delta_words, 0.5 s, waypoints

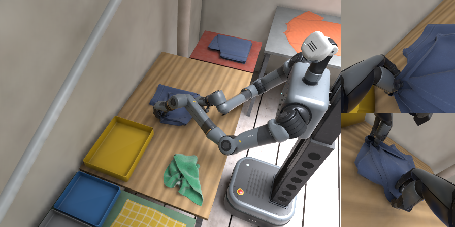R 158 1215 1080, -4 100 4, -73 -5 68, 28, tips 17 24 124, 26 69 125, 6 67 124, -14 65 121. L -57 1200 1046, -6 100 3, 86 7 -50, 0, tips 17 -38 123, 24 -55 124, 6 -54 125, -13 -48 121. Base. Camera 1234, 0 75 66, 100 0 0

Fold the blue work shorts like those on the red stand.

R left 3 down 4 away 4 tipaway 0 close 18t499510500i499491500m500491500r502488500 L left 1 down 1t505463480i498521490m500513493r500500500
